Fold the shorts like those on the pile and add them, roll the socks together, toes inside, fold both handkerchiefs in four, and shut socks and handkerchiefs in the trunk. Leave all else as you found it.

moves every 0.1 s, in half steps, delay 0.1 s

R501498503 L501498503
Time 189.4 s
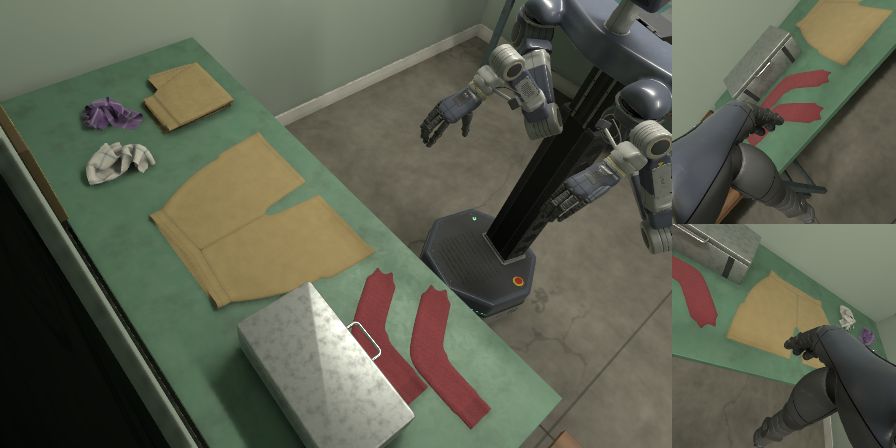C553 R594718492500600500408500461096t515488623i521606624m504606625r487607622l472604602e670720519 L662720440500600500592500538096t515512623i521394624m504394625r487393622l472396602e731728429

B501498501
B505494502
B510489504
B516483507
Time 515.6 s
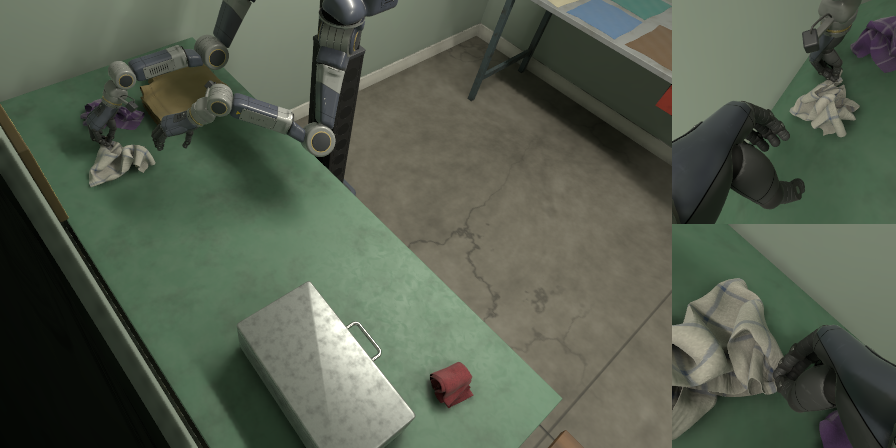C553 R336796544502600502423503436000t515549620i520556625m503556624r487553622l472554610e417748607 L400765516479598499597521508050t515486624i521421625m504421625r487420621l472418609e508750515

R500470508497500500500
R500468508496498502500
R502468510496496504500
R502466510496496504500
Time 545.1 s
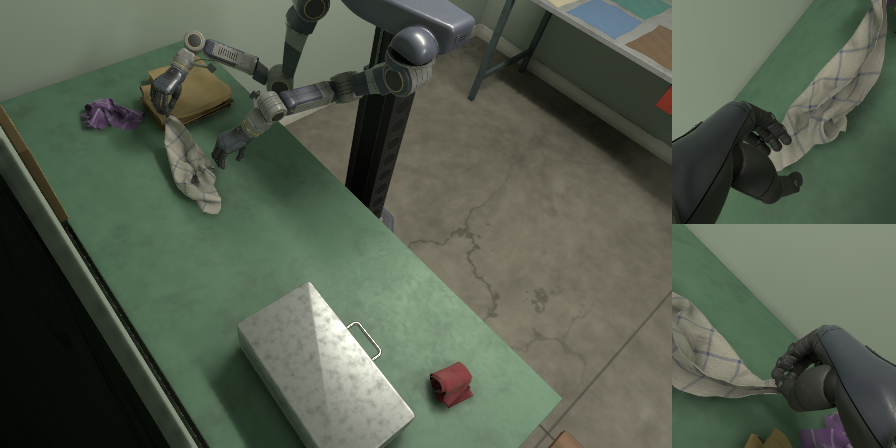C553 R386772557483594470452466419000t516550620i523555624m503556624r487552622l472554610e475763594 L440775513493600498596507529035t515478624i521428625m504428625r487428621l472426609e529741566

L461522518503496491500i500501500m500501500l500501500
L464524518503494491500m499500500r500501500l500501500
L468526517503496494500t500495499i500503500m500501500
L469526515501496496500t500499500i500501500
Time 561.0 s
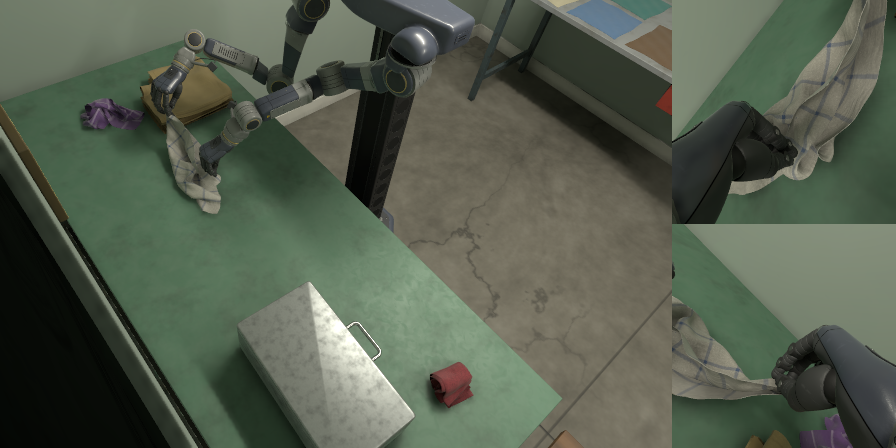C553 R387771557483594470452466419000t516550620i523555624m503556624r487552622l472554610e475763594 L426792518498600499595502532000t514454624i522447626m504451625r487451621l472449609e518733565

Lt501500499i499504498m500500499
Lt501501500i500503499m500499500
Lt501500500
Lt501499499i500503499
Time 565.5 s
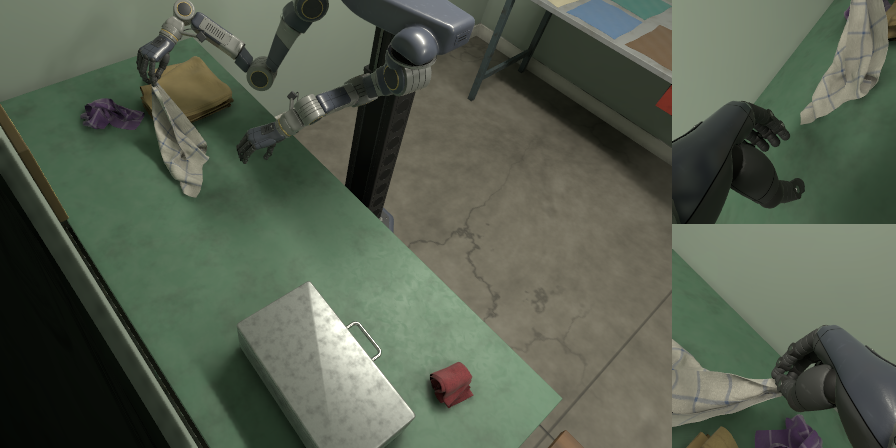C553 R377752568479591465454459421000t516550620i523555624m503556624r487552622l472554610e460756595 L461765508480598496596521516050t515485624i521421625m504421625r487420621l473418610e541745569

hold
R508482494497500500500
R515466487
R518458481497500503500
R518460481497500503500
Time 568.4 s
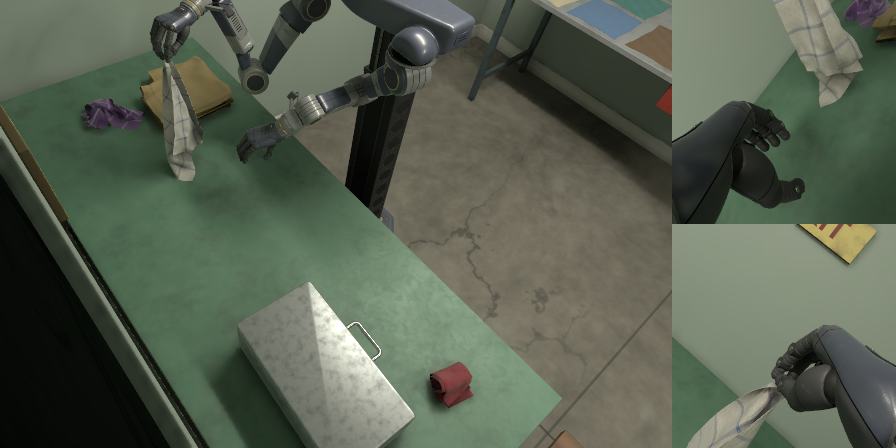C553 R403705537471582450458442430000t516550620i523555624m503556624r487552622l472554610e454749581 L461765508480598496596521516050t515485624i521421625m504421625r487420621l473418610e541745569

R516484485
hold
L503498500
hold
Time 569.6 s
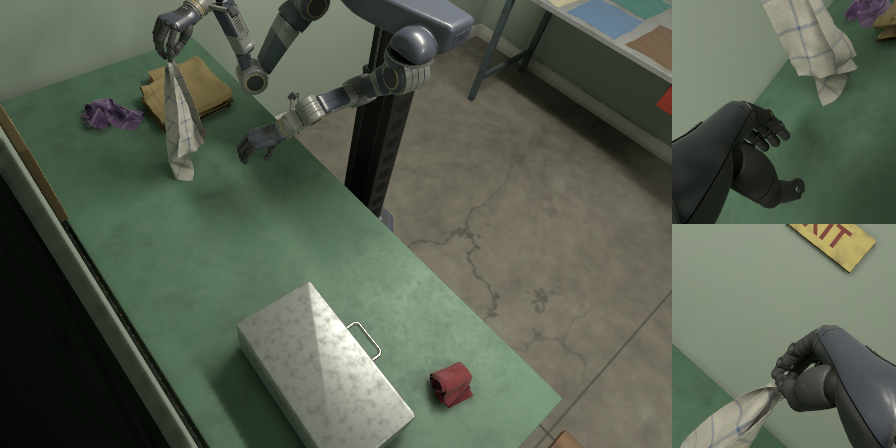C553 R405702533470581449458441430000t516550620i523555624m503556624r487552622l472554610e453748580 L461765508480598496596521516050t515485624i521421625m504421625r487420621l473418610e540746569

R515498484 L515500484 B499489500
R516498480 L516500480 B499488499
R518498478 L518498478 B498487499
R519498477 L517498475 B498486500
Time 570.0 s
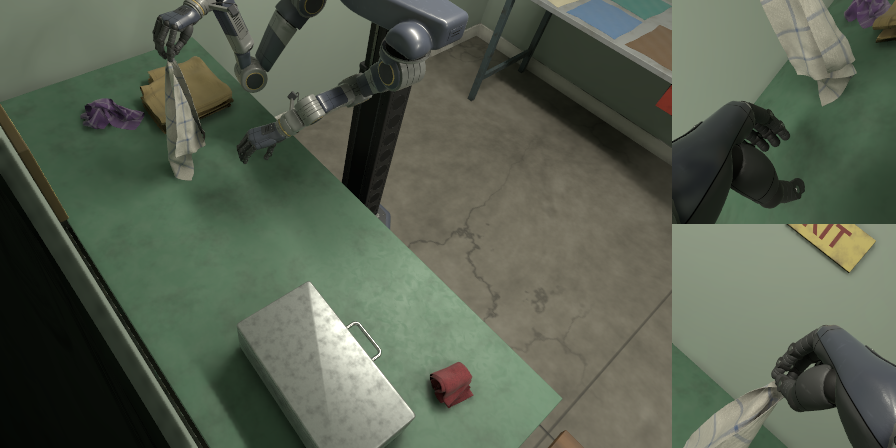C553 R405702534470581450458441431000t516550620i523555624m503556624r487552622l472554610e452749583 L461765508479598496596521516050t515485624i521421625m504421625r487420621l473418610e537747571

R520498475 L520500475 B498485500
R520498475 L522500474 B499484500
R520500472 L519500474 B499484500
R520500472 L519500474 B498484500
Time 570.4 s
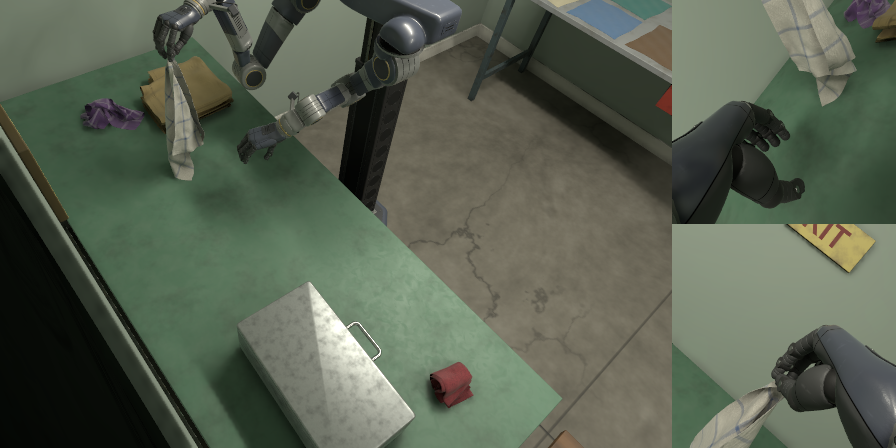C553 R405702534470581450458441431000t516550620i523555624m503556624r487552622l472554610e450749586 L461765508479598496596521516050t515485624i521421625m504421625r487420621l473418610e532749573

R522498474 L520500475 B498484499
R522498477 L522498477e482502484 B498485499
R519498477 L519498477e482502484 B499486500
R517498475 L517498475 B499486500
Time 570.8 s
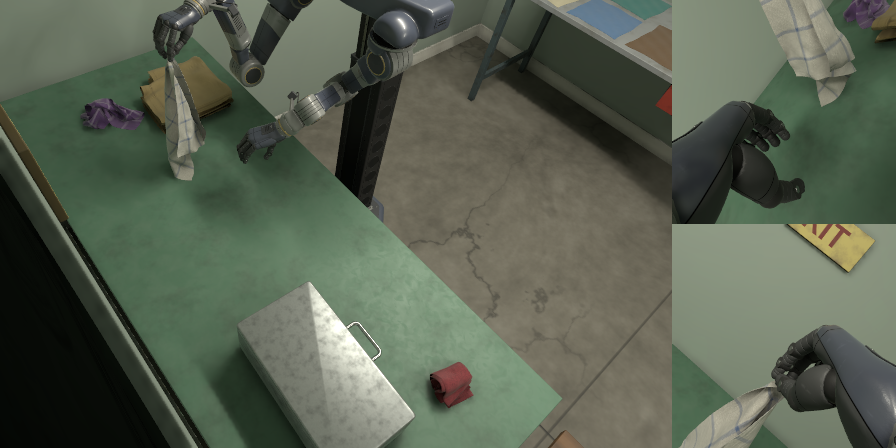C553 R405702534470581450458441431000t516550620i523555624m503556624r487552622l472554610e448749590 L461765509479598496597521516050t515485624i521421625m504421625r487420621l473418610e525751575

R519498477 L518500478 B499487500
R515500481 L515500481 B498488500
R515498487 L515498484501500501500 B499490500
R514498488 L512498487 B499491500
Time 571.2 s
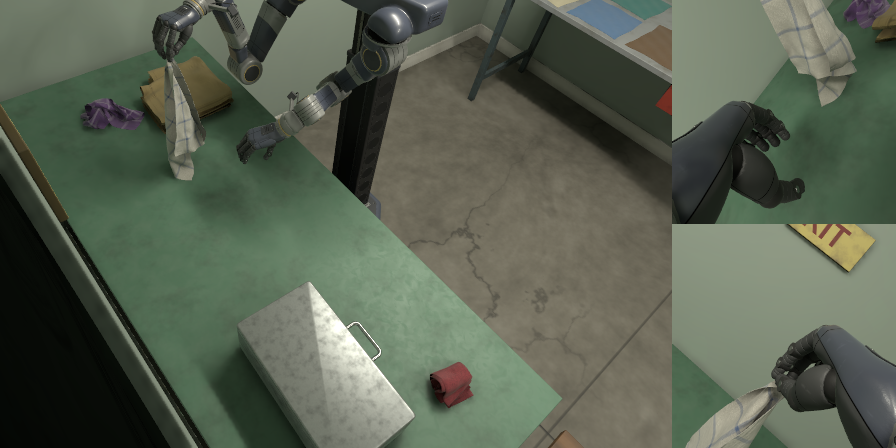C553 R405702534470581450458441431000t516550620i523555624m503556624r487552622l472554610e446749593 L461765508479598496597521516050t515485624i521421625m504421625r487420621l473418610e520752576

R511498488 L511500488 B499493500
R510500490 L508500491 B499495500
R507498495 L507500495 B500497500
R506498497
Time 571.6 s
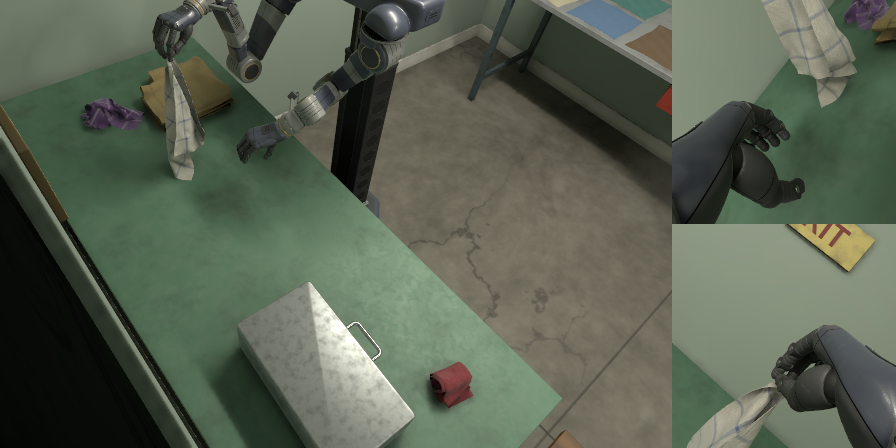C553 R405702534470581450458441431000t516550620i523555624m503556624r487552622l472554610e445749595 L461765509479598497596521516050t515485624i521421625m504421625r487420621l473418610e517753577

hold
R503498500
L503498500
hold
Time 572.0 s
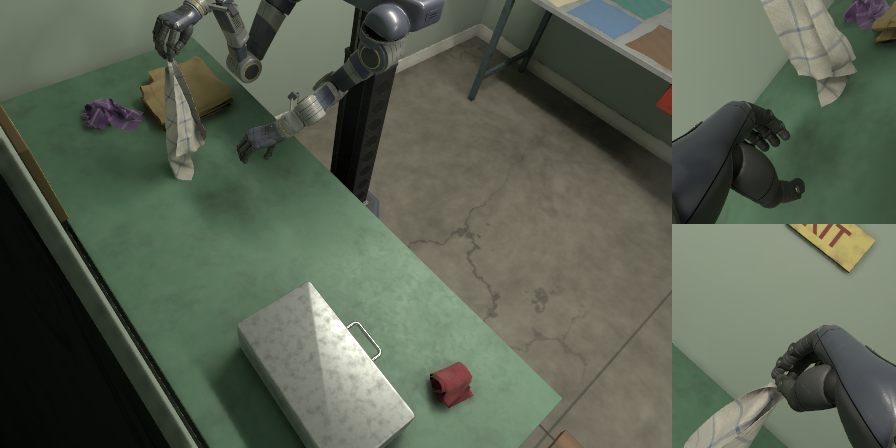C553 R405702534470581450458441431000t516550620i523555624m503556624r487552622l472554610e445749595 L461765508479598497596521516050t515485624i521421625m504421625r487420621l473418610e517753577

hold
hold
hold
hold
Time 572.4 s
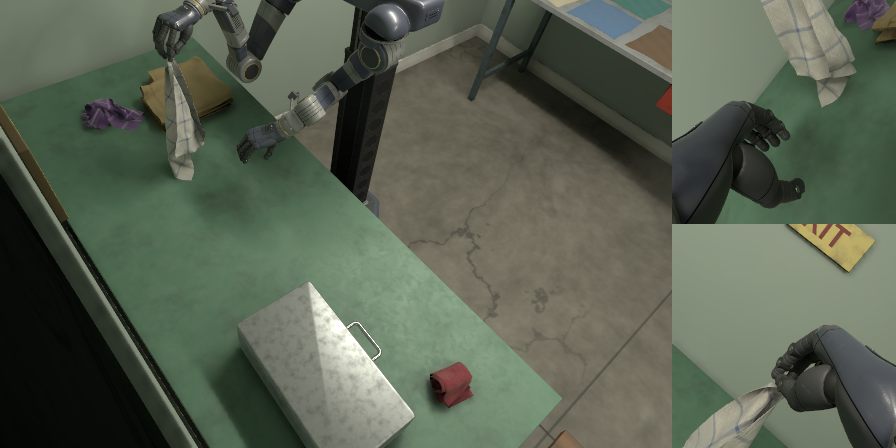C553 R405702534470581450458441431000t516550620i523555624m503556624r487552622l472554610e445749595 L461765508479598497596521516050t515485624i521421625m504421625r487420621l473418610e517753577

hold
hold
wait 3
L501500501
L499504507501500501500e508504500
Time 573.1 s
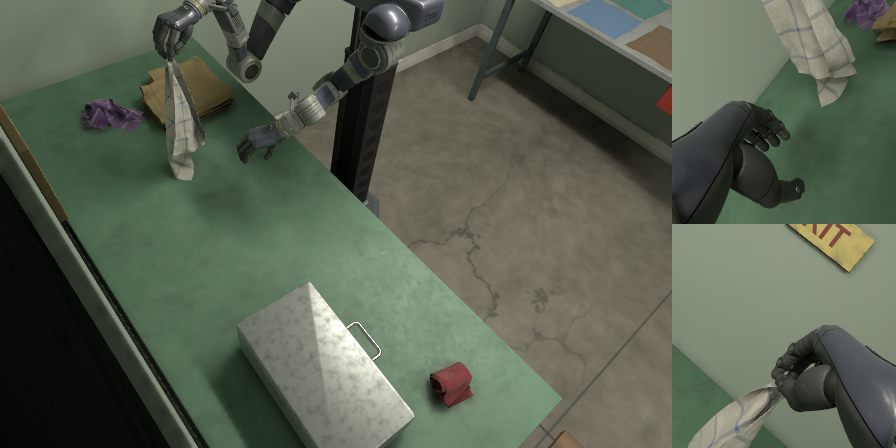C553 R405702534470581450458441431000t516550620i523555624m503556624r487552622l472554610e445749595 L461765508479598497596521516050t515485624i521421625m504421625r487420621l473418610e517753577

L496512516506502503500e520510499
L492520523510502504500e531514499
L490526529514502505500e542518496
L489532533516502506500e552522491
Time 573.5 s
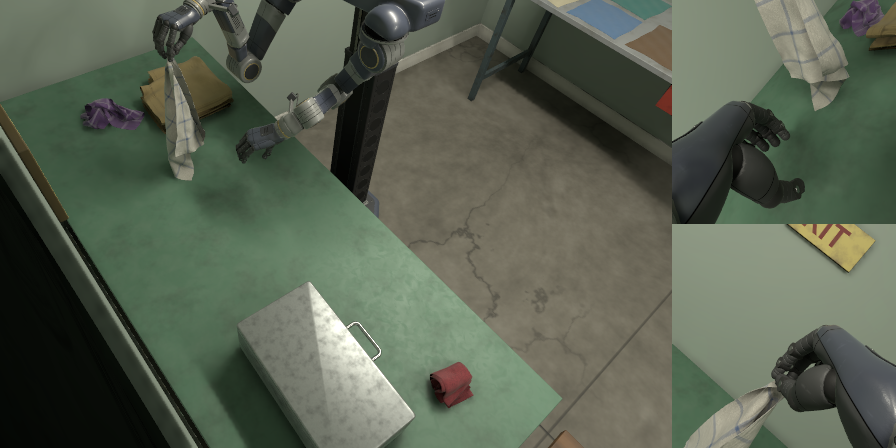C553 R405702534470581450458441431000t516550620i523555624m503556624r487552622l472554610e445749595 L460768512477597502596522516050t515485624i521421625m504421625r487420621l473418610e521755577

L489534533520502508500e560526485
L489532533523500510500e564528475
L490528529526498510500e568526465
L487520523527496512500e568524453
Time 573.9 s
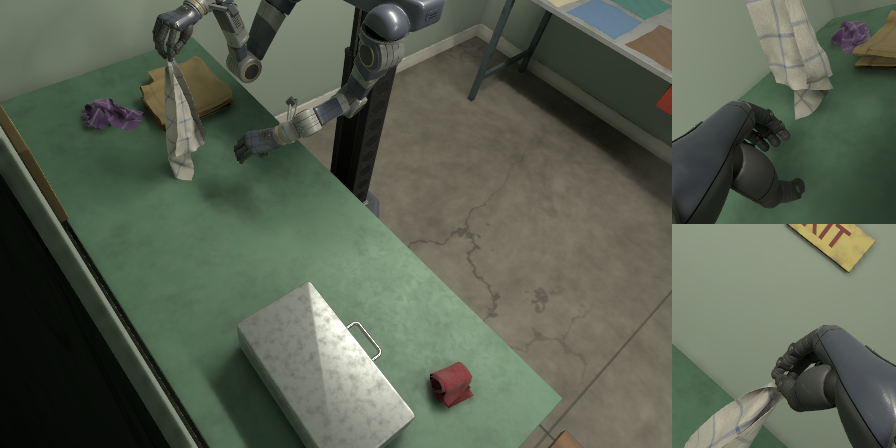C553 R405702534470581449458441431000t516550620i523555624m503556624r487552622l472554610e445749595 L456775520471594518595525519050t515485624i521421625m504421625r487420621l473418610e534760574

L485510513529496513500e561522442
L479502505532494513500e551520433
L473492497539490511500e541516421
L464486491550484508500e530512411
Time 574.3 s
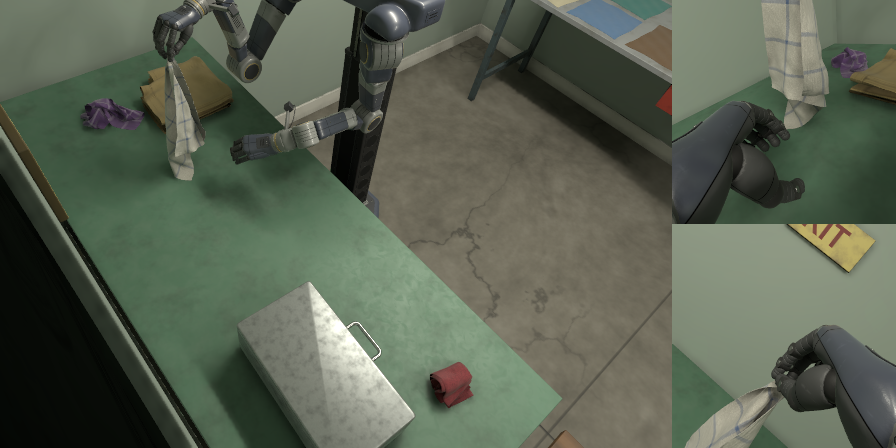C553 R405702534470581450458441431000t516550620i523555624m503556624r487552622l472554610e445749595 L452777523462584538592528529050t515485624i521421625m504421625r487420621l473418610e547765562

L457480485557482506500e518506410
L454470482555482505500
L453462481550484505500
L455460481545486504500
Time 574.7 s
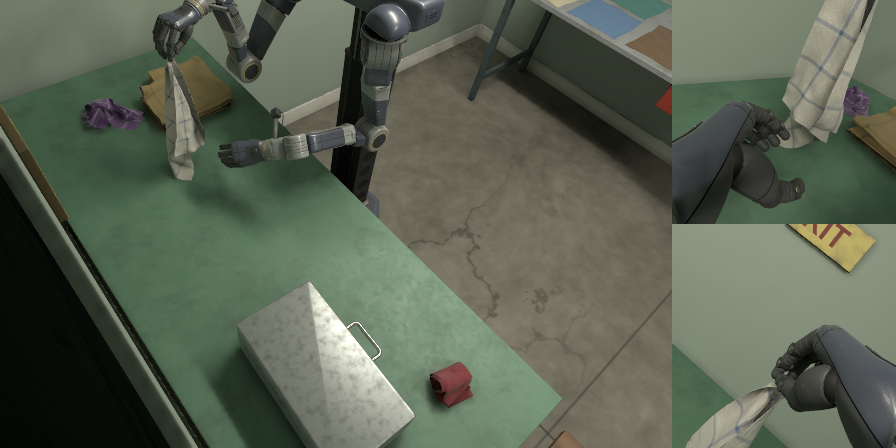C553 R405702534470581450458441431000t516550620i523555624m503556624r487552622l472554610e445749595 L441770521453562563586515549050t515485624i521421625m504421625r487420621l473418610e551766542

L461460483540488504500e485494448
L468464487533490503500
L476472494524494503500
L487482496513496504500
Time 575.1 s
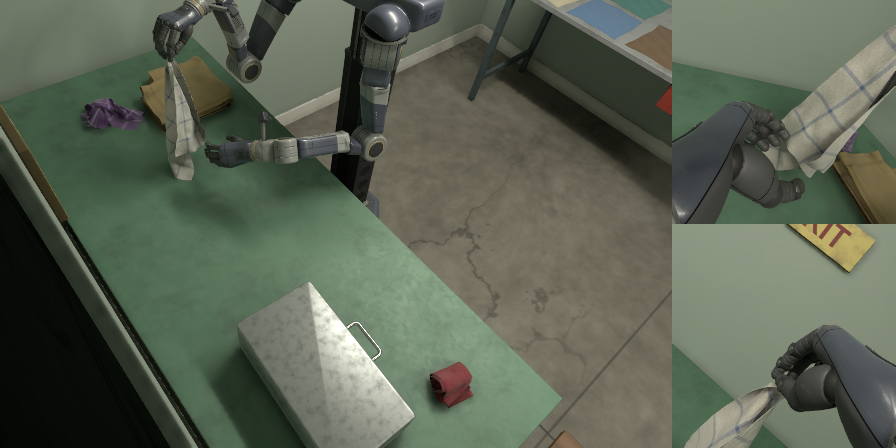C553 R405702534470581450458441431000t516550620i523555624m503556624r487552622l472554610e445749595 L433762517447542574581501558050t515485624i521421625m504421625r487420621l473418610e549765530

L496492499504498501500
hold
hold
L502504507t500498500i500502500m500502500r500502500l500502500
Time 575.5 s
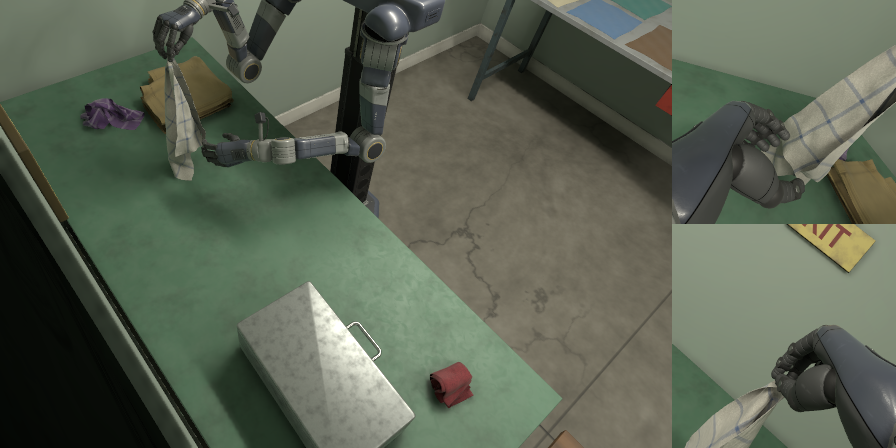C553 R405702534470581450458441431000t516550620i523555624m503556624r487552622l472554610e445749595 L431760517446538575581500559050t515485624i521421625m504421625r487420621l473418610e548764528

L498506511t501494500i500503500m500501500r500504500l500505500
L496506513t500496500i500503500m500503500r500503500l500501500
L496506513t500494500i500503500r500504500l500504500
L496506513t501486497i500508499m500505499r500503500
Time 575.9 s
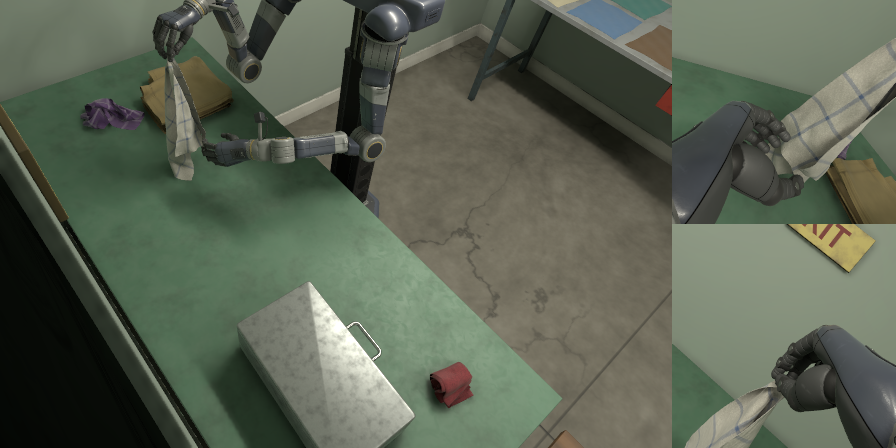C553 R405702534470581450458441431000t516550620i523555624m503556624r487552622l472554610e445749595 L430762519445538575581500559043t515481624i521423625m504423625r487423621l473421610e548764529

L495504514t500497500i500505500m500505500r500505500
L495504514t500501500i500501500m500501500l500503500
L495504514t500497500i500502500m500501500r500504500l500505500
L495504514t500500501m500503500l500501500
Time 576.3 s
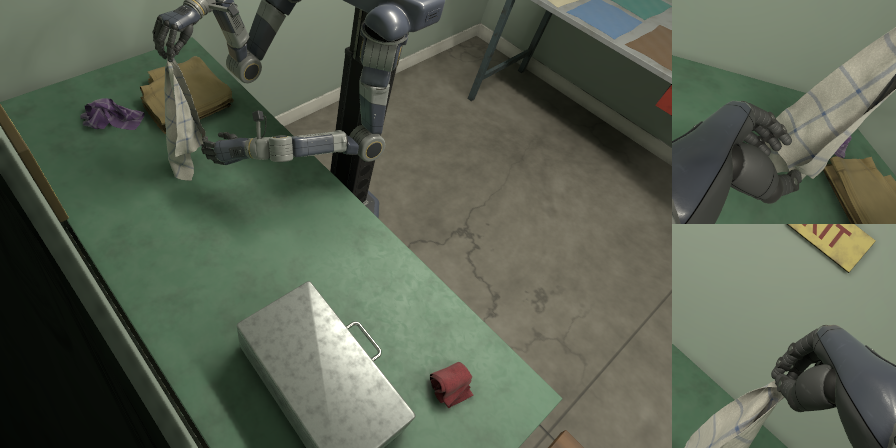C553 R405702534470581450458441431000t516550620i523555624m503556624r487552622l472554610e445749595 L429763522446538575581500559033t515476624i521428625m504427625r487428621l473425610e548765529

L494504516t500497500m500502500r500504500l500505500
L494502516t501489497i500507498m500504499
L494502516t500498500i500504500m500504500r500503500
L491502516l500502500
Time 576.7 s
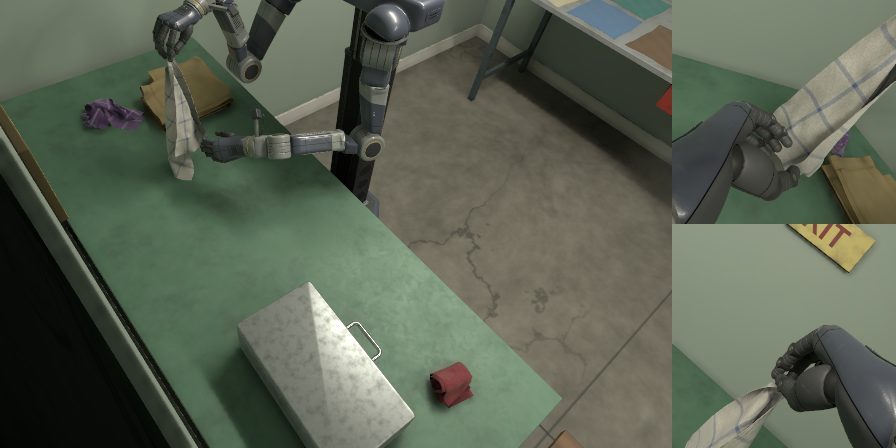C553 R405702534470581450458441431000t516550620i523555624m503556624r487552622l472554610e445749595 L427764525446538575581500559021t516468623i521434624m504430624r487433621l473430610e547765530

L491502516t499504501i500497501m500499501
L492500517t500495499i500501500m500501500
L491500516t500501500i500500501m500502500
L489500517t500499500i500501500m500501500
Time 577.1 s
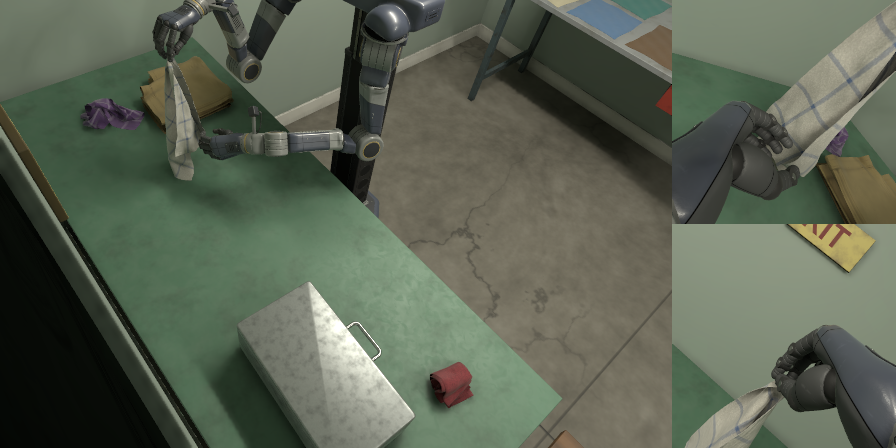C553 R405702534470581450458441431000t516550620i523555624m503556624r487552622l472554610e445749595 L425764528446538575581500559020t515468623i521434625m504432625r487434621l473432610e547765530

L489502517t500504501m500501500
L489502517
L489500520
L488500519
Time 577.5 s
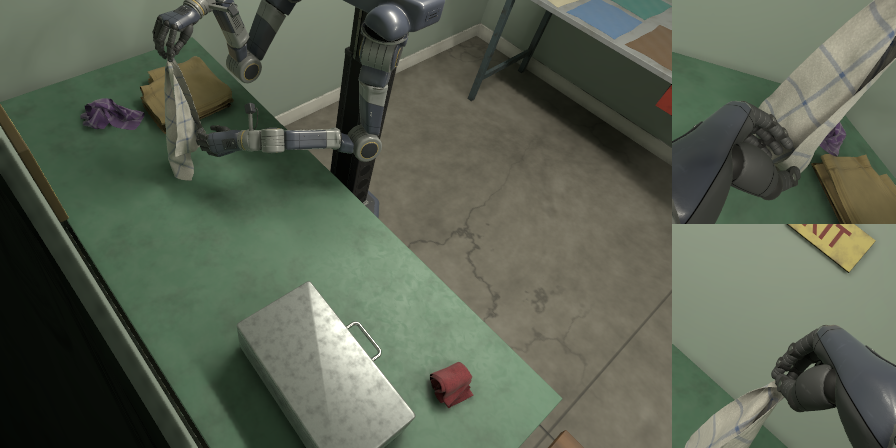C553 R405702534470581450458441431000t516550620i523555624m503556624r487552622l472554610e445749595 L422765532446538575581500559022t515472624i521434625m504434625r487434621l473432610e545765529

L487500520
L487498520
L488498519
L493500513
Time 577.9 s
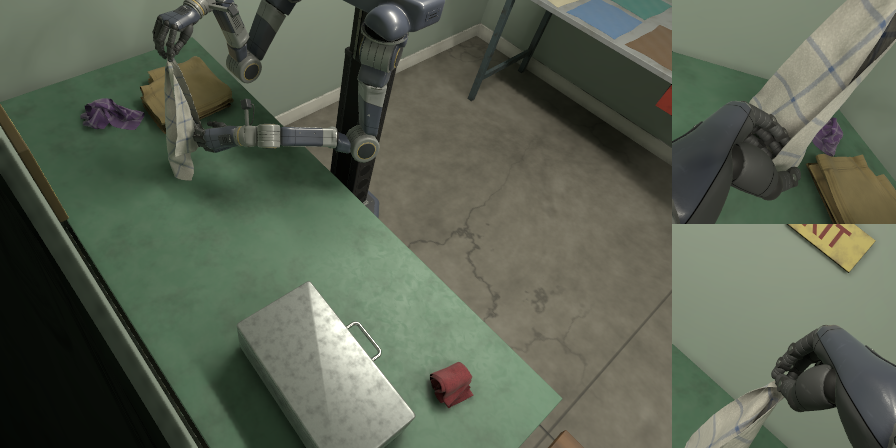C553 R405702534470581450458441431000t516550620i523555624m503556624r487552622l472554610e445749595 L419765536446538575581500559023t515472624i521434625m504434625r487434621l473432610e544764528

hold
hold
L503498500
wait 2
L500498500
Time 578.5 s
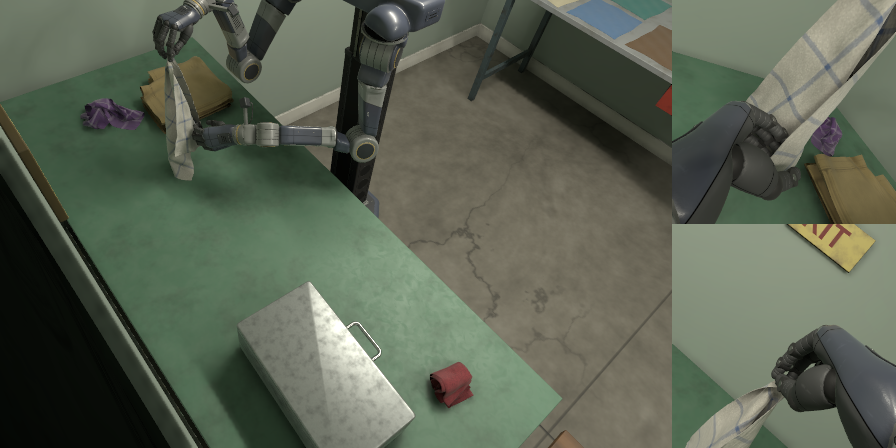C553 R405702534470581450458441431000t516550620i523555624m503556624r487552622l472554610e445749595 L418765537445538575581500559023t515472624i521434625m504434625r487434621l473432610e543764528

hold
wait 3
L501500501
L503502503t500499500i500499500
L502504504t499500500i500500501m500501500
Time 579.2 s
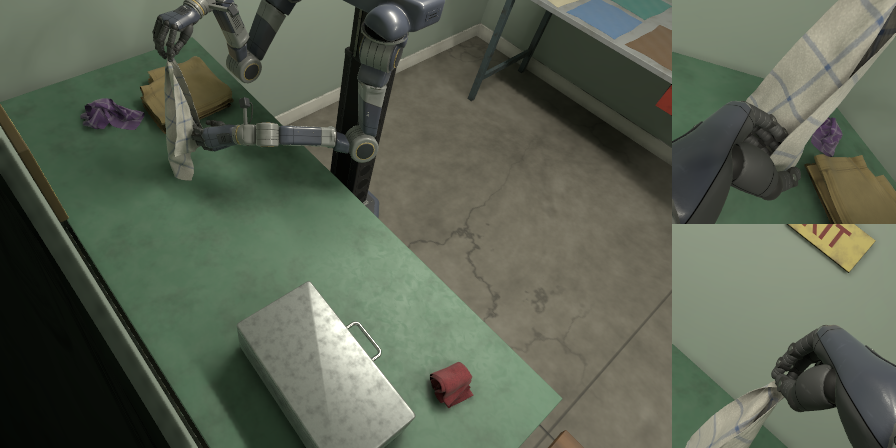C553 R405702534470581450458441431000t516550620i523555624m503556624r487552622l472554610e445749595 L418765537445538575581500559023t515472624i521434625m504434625r487434621l473432610e543764527

L502504504
L500504503i500501500
L501504501
L503504503
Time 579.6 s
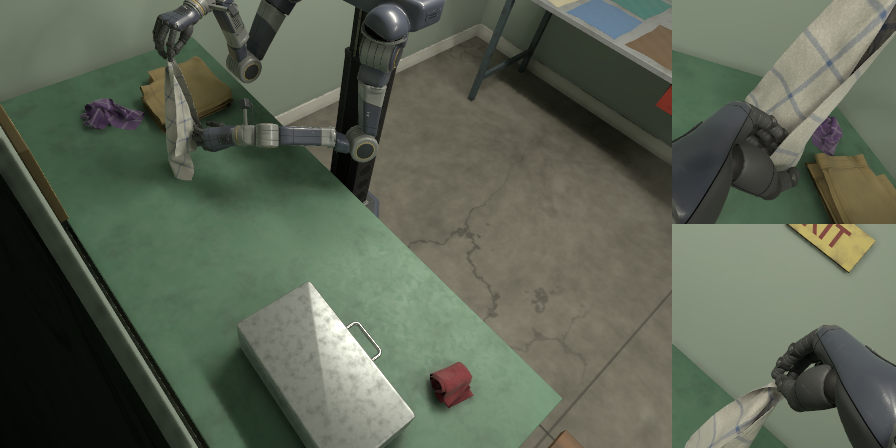C553 R405702534470581450458441431000t516550620i523555624m503556624r487552622l472554610e445749595 L418766537446538575581500559022t515472624i521435626m504435625r487434621l473432610e543764528

L503504503
L500504503
L500504503t500499500r500501500l500501500
hold
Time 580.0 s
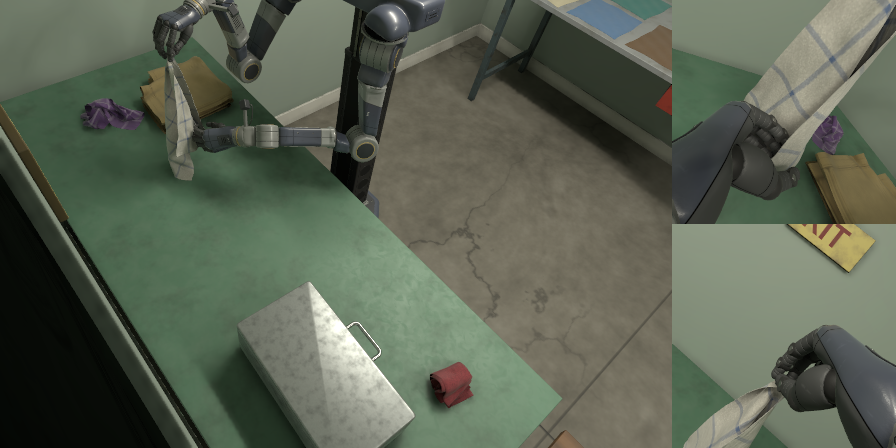C553 R405702534470581450458441431000t516550620i523555624m503556624r487552622l472554610e445749595 L418767537445538575581500559022t515472624i521435625m504435625r487434621l473432610e543764528

L503504503
L503504503
L503504503r500502500l500502500
L500504503i500501500m500501500r500501500l500501500
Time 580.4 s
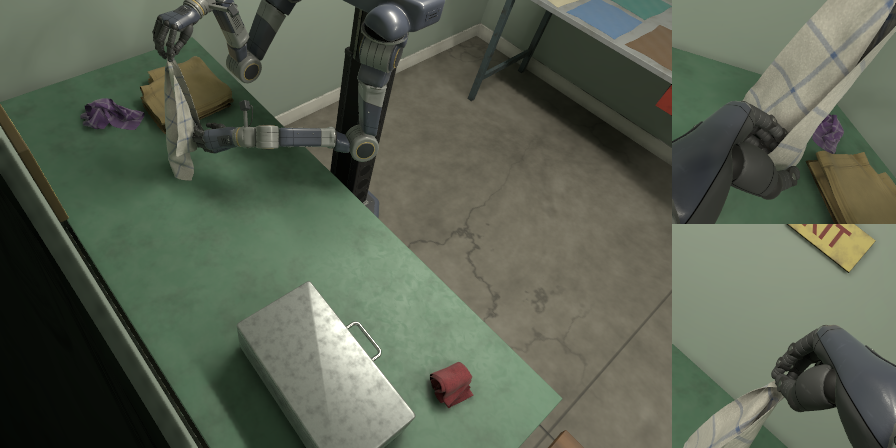C553 R405702534470581450458441431000t516550620i523555624m503556624r487552622l472554610e445749595 L418768538445538575581500559021t515471624i521435625m504435625r487435621l472433610e543764529

L500504503501498501500t500496500i500504500m500504500r500503500l500505500
L503502503i500505500m500504500r500505500l500506500
L506500503t500496500i500505500m500505500l500506500
Lt500496500i500505500m500505500r500505500l500506500
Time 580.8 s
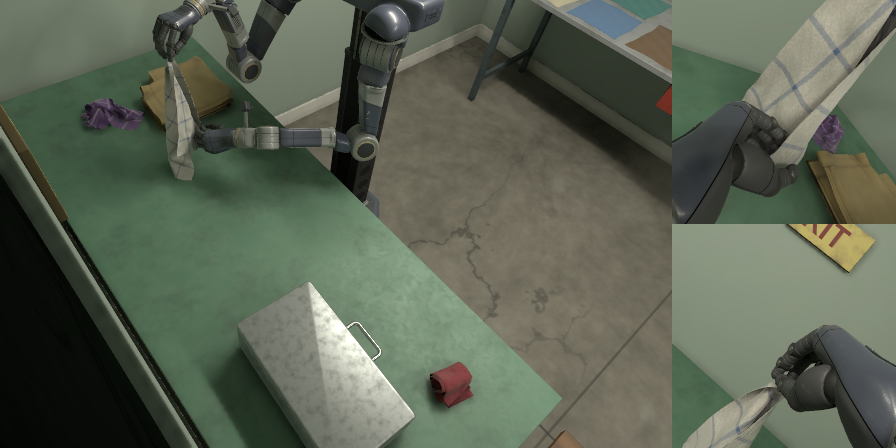C553 R405702534470581450458441431000t516550620i523555624m503556624r487552622l472554610e445749595 L418769538445538574580500560014t515468624i521439625m504438625r487439621l472438610e544765529

Lt500496500i500505500m500505500r500505500l500506500
Lt500496500i500505500m500505500r500505500l500506499
Lt500496500i500506500m500505500r500505500l500506499
Lt500496500i500506500m500505500r500505500l500506500
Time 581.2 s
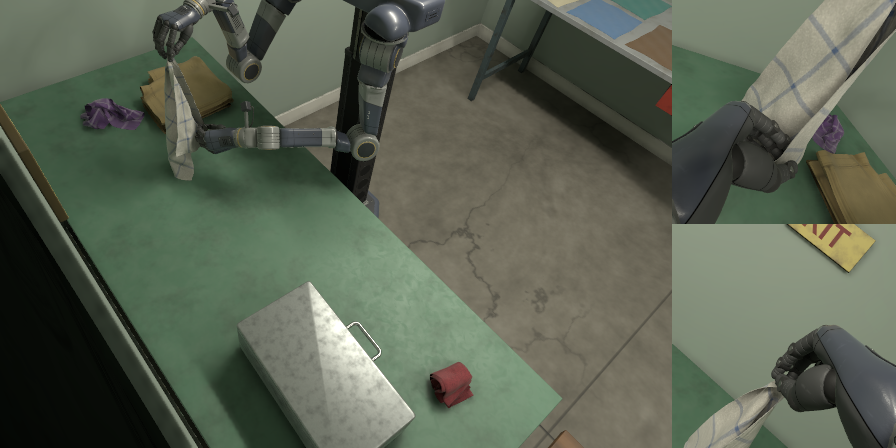C553 R405702534470581450458441431000t516550620i523555624m503556624r487552622l472554610e445749595 L418769538445538574580500560003t515463624i521445626m504445625r487445622l472446609e544765530

Lt500496500i500506499m500505500r500505500
Lt500495500i500506498m500505500r500505500
Lt500494500m500505500r500504500
Li499503499m500502499
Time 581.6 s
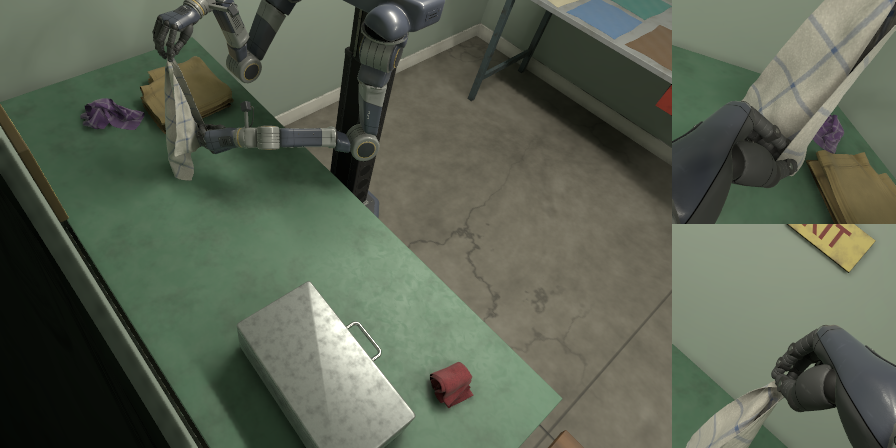C553 R405702534470581450458441431000t516550620i523555624m503556624r487552622l472554610e445749595 L418769538445538574580500560000t515461625i522449626m504450626r487451622l472451610e544765530

Lt501484494i498508497m501504497
Lt503473488i498515494m501507496
Lt504467484i498519492m501510495
Lt504468484
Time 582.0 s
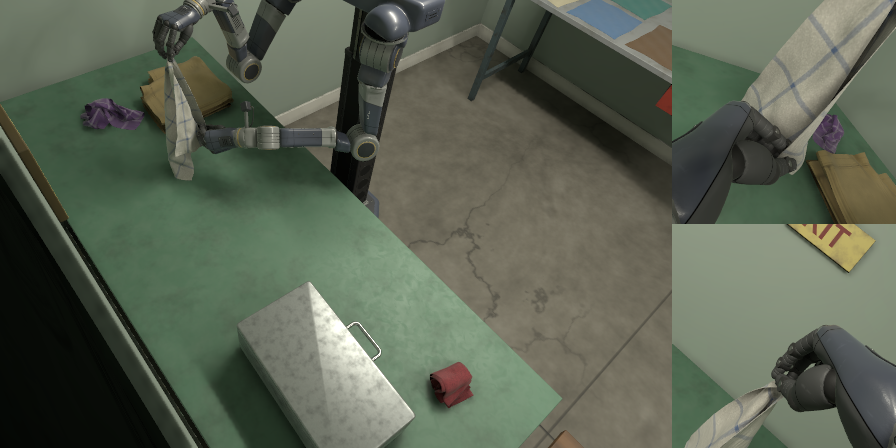C553 R405702534470581450458441431000t516550620i523555624m503556624r487552622l472554610e445749595 L418769538445538574580500560000t515459625i523450626m504450626r487453622l472451609e544765530

hold
hold
hold
R501500501 L510498498496500499500
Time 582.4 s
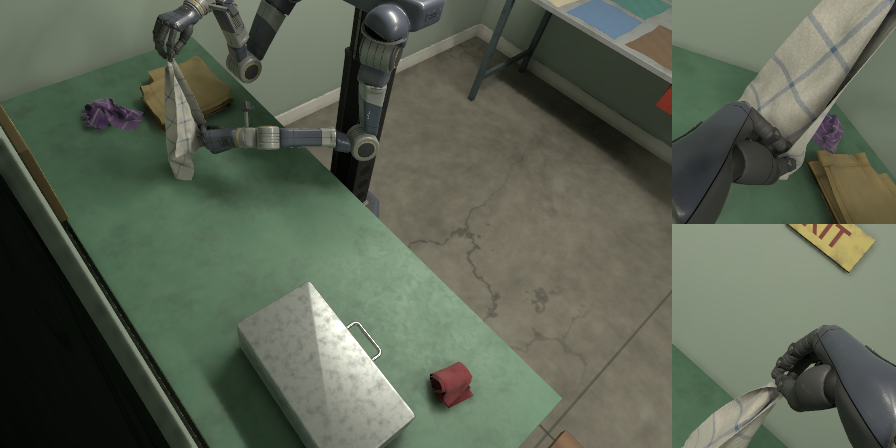C553 R405702534470581450458441431000t516550620i523555624m503556624r487552622l472554610e445749595 L418769538445538574580500560000t515459625i521450626m504451626r487453622l472451609e544765530

L518496492493500499500
R504502501 L524494489493500499500
R504502501 L522496491493502499500
L521496489493502499500
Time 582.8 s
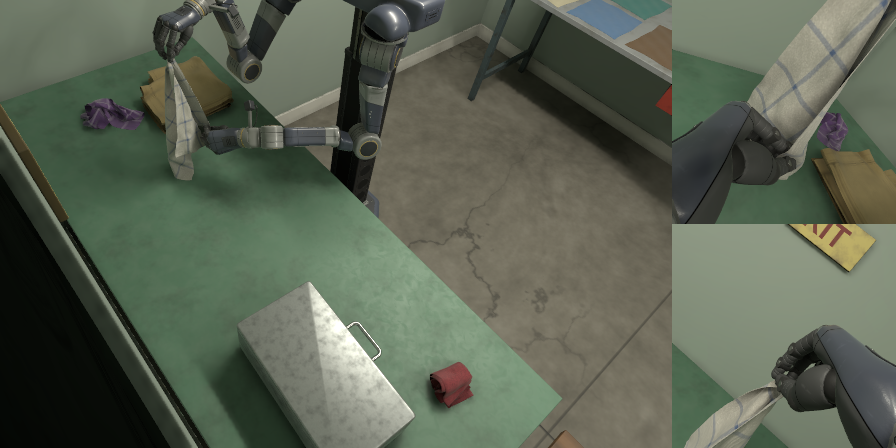C553 R405703534470581450458441431000t516550620i523555624m503556624r487552622l472554610e445750595 L422769536445542573580502560000t515459625i521450626m504451626r487453622l472451609e546765532

R501502501 L519494488493500499500
L518492487493500499500
R503502503 L518494487493500499500
L518494487490500499500
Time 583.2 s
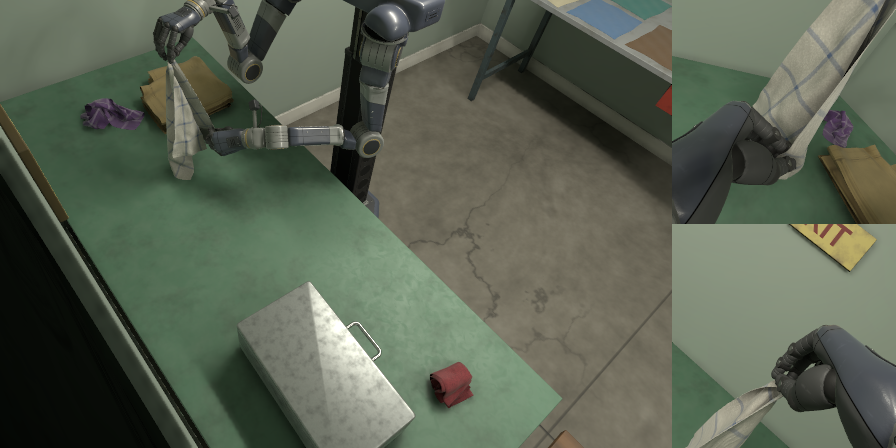C553 R405703534470581449458441431000t516550620i523555624m503556624r487552622l472554610e445750596 L426768533446546570580504559000t514458625i521450626m504451626r487453622l472451609e547766535

L517494488490500499500
R501500501 L515492487491500498500
R501502501501498499500 L514492485491500498500
L514490485490500499500
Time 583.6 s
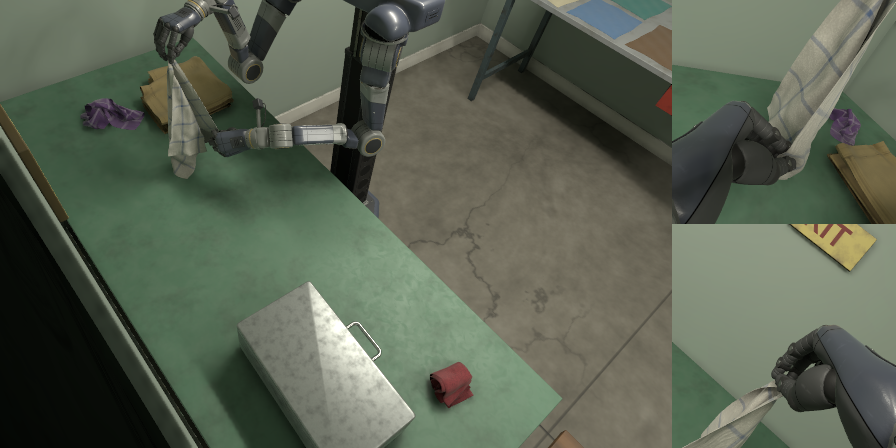C553 R405704534470581450458441430000t516550620i523555624m503556624r487552622l472554610e446750596 L429767530446551567580507559000t514458625i521450626m504451626r487453622l472451609e548766536

R503500503 L514490485490500499500
R506500503501500501500 L516490485490500499500
L516488485490500499500
R503500503501500499500 L514488485491500498500
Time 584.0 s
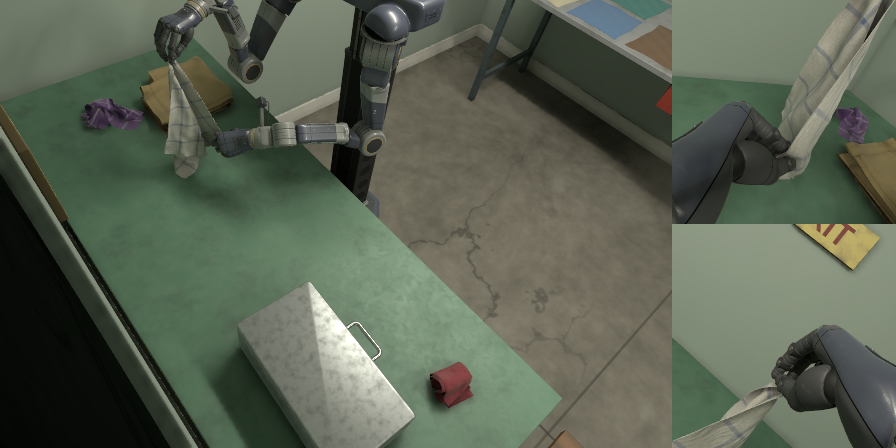C553 R406704534471582450459442429000t516550620i523555624m503556624r487552622l472554610e446750596 L432765526447557563580511558000t514458625i521450626m504451625r487453622l472451609e549766537

R503500503 L512488484490500499500
L512488484490500499500
R503500503503500500500 L511488485490500499500
R504500504 L511486485491500498500
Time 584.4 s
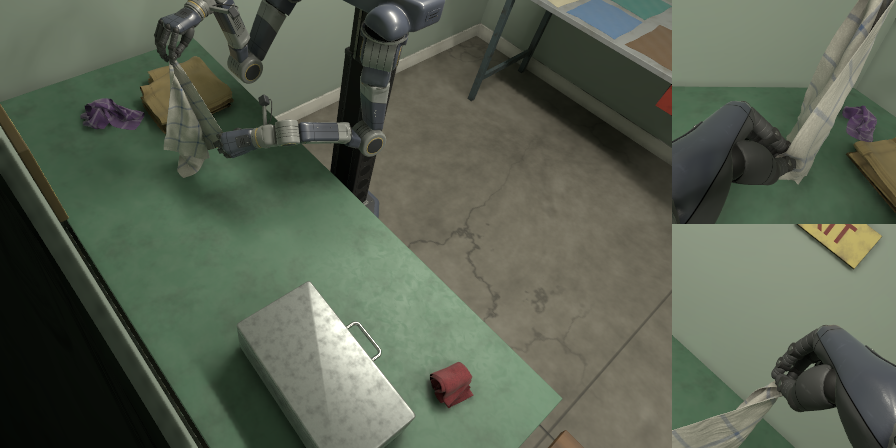C553 R406705534471582451458443429000t516550620i523555624m503556624r487552622l472554610e446750596 L434763522447562558580514558000t514458625i521450626m504451625r487453622l472451609e549766536

L511488485491500498500e502496480
L508492491493500499500
L504496498
hold
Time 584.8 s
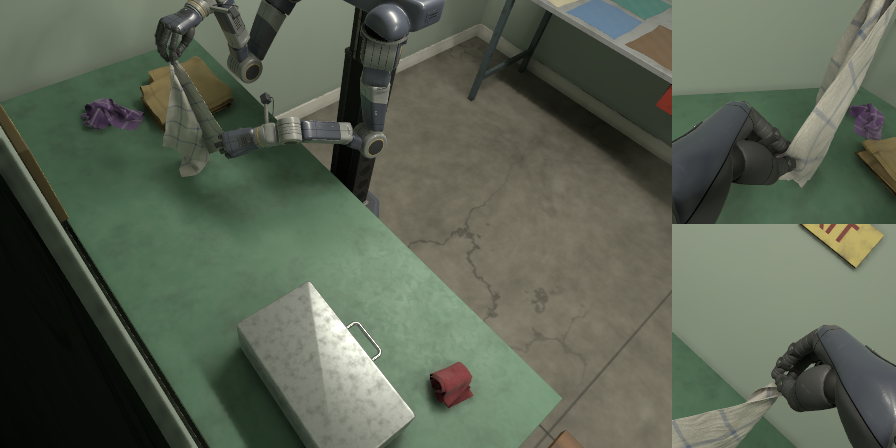C553 R406705534472583452458444428000t516550620i523555624m503556624r487552622l472554610e445750596 L436761519448566555581516557000t514458625i521450626m504451625r487453622l472451609e549765534

hold
hold
hold
R503500503
hold
